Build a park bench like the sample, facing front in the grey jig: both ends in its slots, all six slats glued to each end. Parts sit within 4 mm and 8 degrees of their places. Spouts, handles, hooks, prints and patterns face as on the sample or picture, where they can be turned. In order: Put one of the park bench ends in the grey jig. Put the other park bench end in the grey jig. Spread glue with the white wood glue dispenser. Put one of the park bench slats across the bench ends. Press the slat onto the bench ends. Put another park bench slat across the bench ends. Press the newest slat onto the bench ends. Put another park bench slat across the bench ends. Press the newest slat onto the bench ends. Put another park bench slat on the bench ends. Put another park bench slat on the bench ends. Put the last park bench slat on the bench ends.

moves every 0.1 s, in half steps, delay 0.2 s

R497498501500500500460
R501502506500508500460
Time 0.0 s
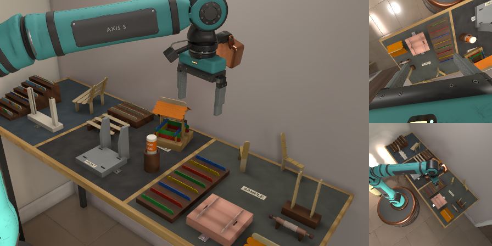C529 R514605460500600500430500571110

R510512514500522500460
R523524524500542500463
R534534533500556500500
R539538539500566500500
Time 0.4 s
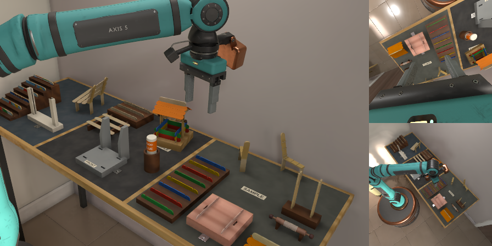C529 R515607462500600500435500576061

R540540542500570500500
R540540542501570498500
R540540542499570497500
R540540542499570497500
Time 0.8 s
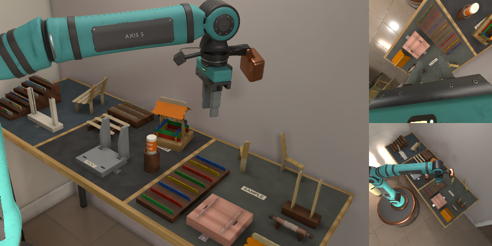C529 R523614469499600500470500595040

R540540542500570500500
R540540542500570500500
R540540542500570500500
R540540542500570500500
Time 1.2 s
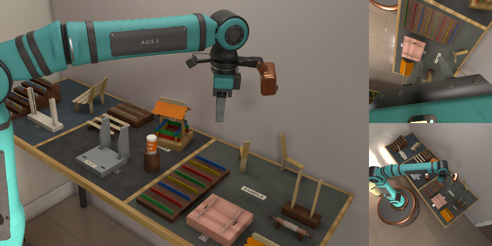C529 R530621476500600500513500599040

R540542542501570498500
R540542542501570498500
R540542542500570500500
R540540542500570500500
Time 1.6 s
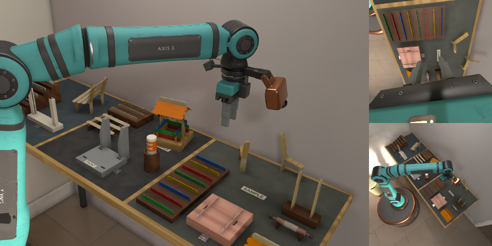C529 R538629484500600500554500584040

R540540542500570500500
R540540542498570499500
R540540542498572499500
R540540542500570500500
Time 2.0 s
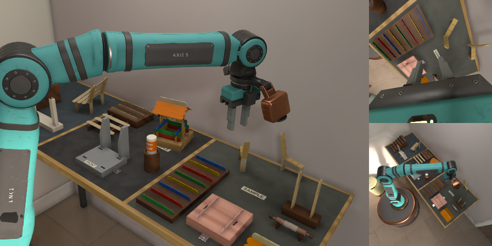C529 R545637491500600500584500554040

R540542542501570498500
R536542537501560498500
R527540529500548500500
R514528519500530500500
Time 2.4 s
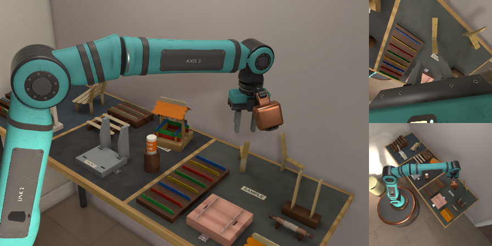C529 R553645499500600500599500513040

R506514509500516500500
hold
hold
R497496501
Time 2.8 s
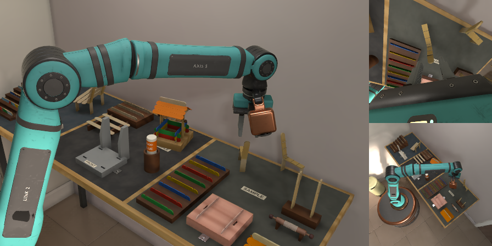C529 R556650502500600500600500495040

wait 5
R496494500
hold
hold
R496496500
hold
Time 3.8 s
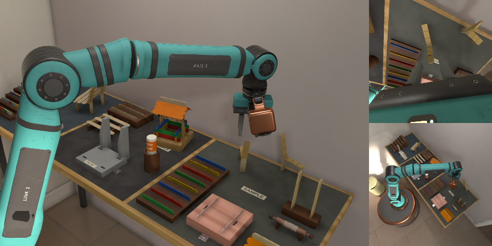C529 R556649502500600500600500495040

hold
R496518500
R497540498
R495560497
R497564498501502498500
R496558500
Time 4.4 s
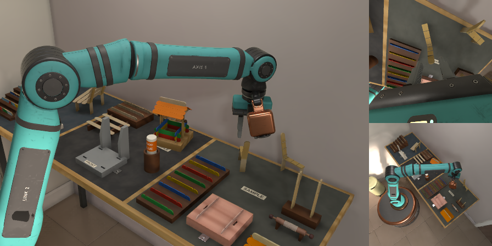C529 R555652502500600500600500495040

R497546501
R497528501500500500500
hold
hold
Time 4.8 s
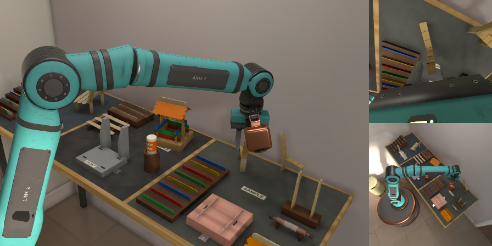C529 R555663501500600500600500494040

R497496498500500500460
hold
hold
R497498501
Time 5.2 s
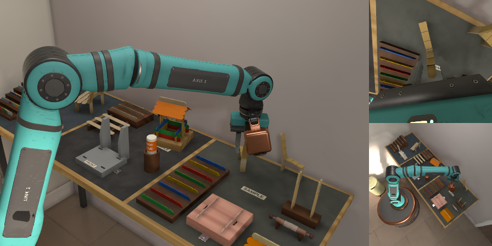C529 R555665501500600500600500494037

hold
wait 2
R497472501
R496446500500496500500
R480426494500480500500
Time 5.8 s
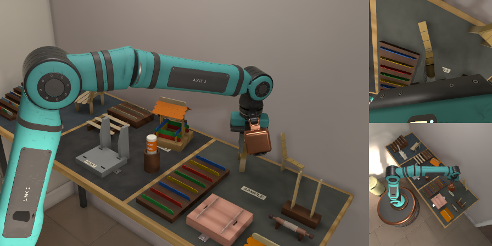C529 R555665501500600500600500494018

R461428490500462500500
R442450487500444500500
R433472486500434500500
R430490484500430500500
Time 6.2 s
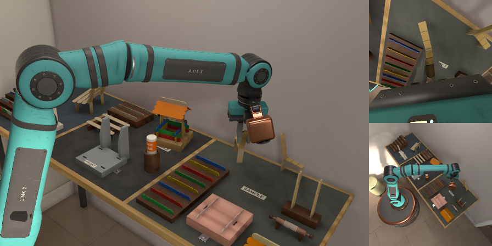C529 R551654500500600500600500508018

R430496484500428500500
R428498483500428500500
R428498483500428500500
R428498483500428500500
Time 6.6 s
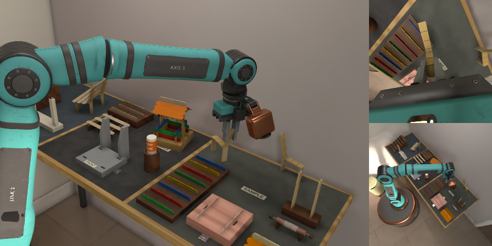C529 R540652497500600500587500550018

R428496483501428498500
R428498483500428500500
R428498483500428500500
R430498484500428500500
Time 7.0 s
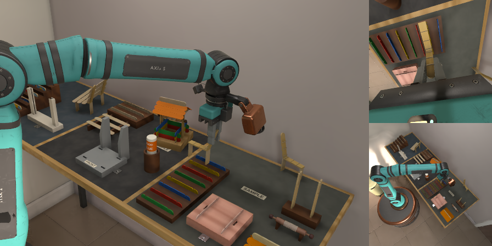C529 R527652494500600500557500582018

R430498484500426500500
R428498483500426500500
R428498483500428500500
R428498483500428500500
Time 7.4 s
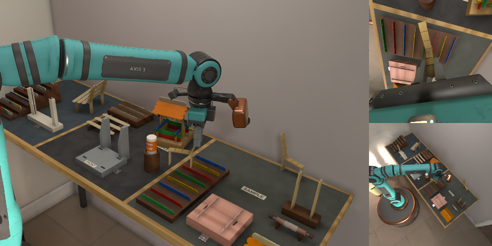C529 R515652491500600500515500599018

R427496485500430500500
R423498491500430500500
R416498499500434500500
R409498509499438502500
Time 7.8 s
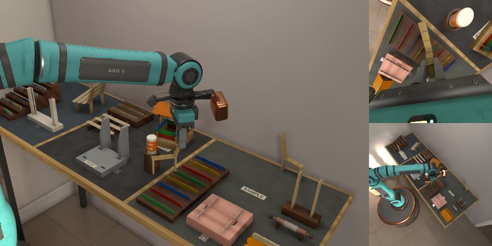C529 R502652488501600500471501596018

R402498516501444503500
R397498528501450503500
R393500539502458501500
R391500549502468501500
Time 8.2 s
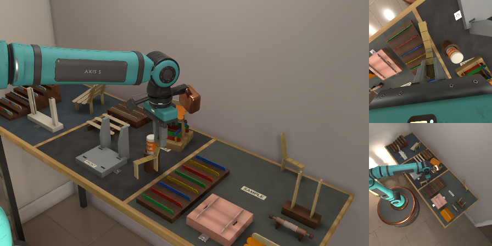C529 R486652490500600499437501578018

R388500557502476501500
R390500565502484501500
R392498569502490501500
R408498563
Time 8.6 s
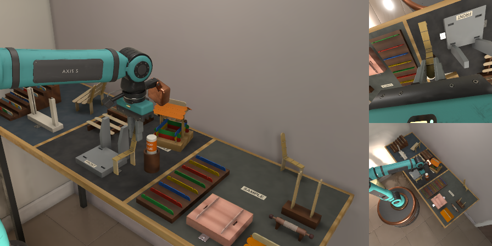C529 R467653498500600499423501564018

R427498551
R456498532
hold
hold
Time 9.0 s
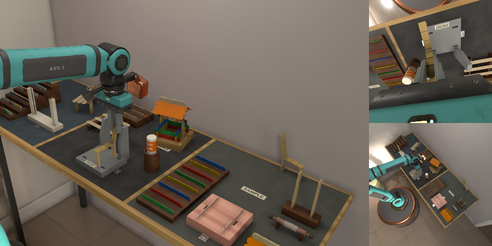C529 R452653509500600500421501561018

R500498500500500500500
hold
hold
hold
hold
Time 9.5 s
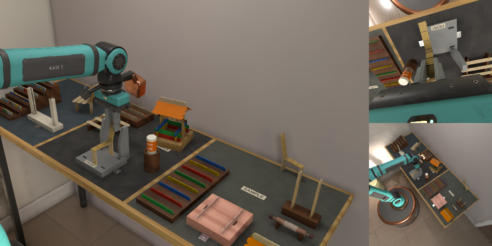C529 R450653510500600500421500561018

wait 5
R499500497
hold
hold
R501498498
hold
hold
R506510509
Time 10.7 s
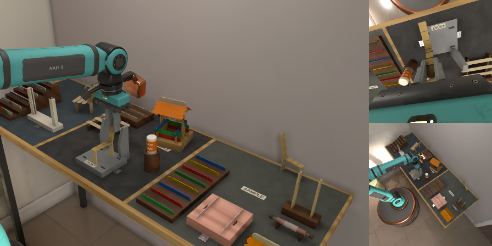C529 R451653510500600500421500561018

R514522519
R522530526
R520528524
R514518516
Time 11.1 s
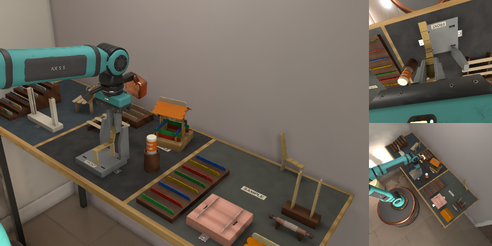C529 R452655511500600500421500561018

hold
hold
hold
R498500499
